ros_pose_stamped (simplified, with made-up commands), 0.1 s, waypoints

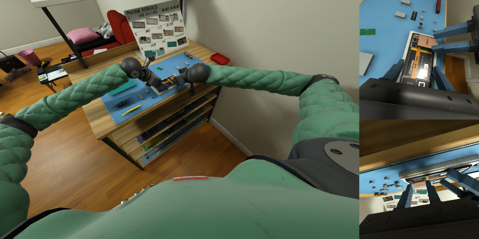R 702 -144 52, 72 32 -61, -41 91 0, 34. L 702 -57 39, 28 -61 -74, -91 -42 0, 75. Base. Camera 129 -18 506, 54 -13 -83, -24 -97 0
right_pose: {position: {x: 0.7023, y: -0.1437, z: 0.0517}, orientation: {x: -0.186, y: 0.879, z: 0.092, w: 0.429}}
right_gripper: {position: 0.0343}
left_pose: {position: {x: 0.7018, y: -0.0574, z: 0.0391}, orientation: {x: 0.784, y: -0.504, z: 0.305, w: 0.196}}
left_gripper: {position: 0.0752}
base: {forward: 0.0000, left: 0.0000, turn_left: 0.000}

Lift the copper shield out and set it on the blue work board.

right_pose: {position: {x: 0.7177, y: -0.1493, z: 0.0633}, orientation: {x: -0.188, y: 0.880, z: 0.092, w: 0.427}}
right_gripper: {position: 0.0321}
left_pose: {position: {x: 0.7016, y: -0.0584, z: 0.0327}, orientation: {x: 0.784, y: -0.507, z: 0.301, w: 0.194}}
left_gripper: {position: 0.0697}
base: {forward: 0.0000, left: -0.0002, turn_left: -0.001}
